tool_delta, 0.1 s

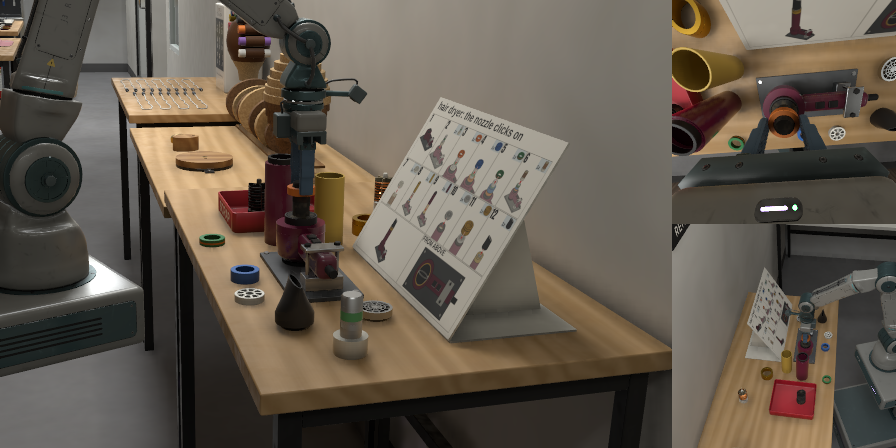R -45 333 1404, 0 100 0, 29 0 -96, 44. Base. Camera 471, 1 27 96, 100 -3 0

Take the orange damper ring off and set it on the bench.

R497498464500500500494 B500500500
